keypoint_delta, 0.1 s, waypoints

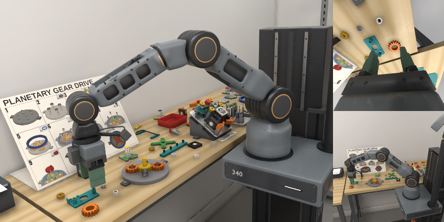R -219 393 743, 0 100 1, 57 1 -82, 54. Base. Camera 482, -2 29 96, 100 7 0

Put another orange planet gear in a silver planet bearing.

R487504482496500495505498501 B500500500
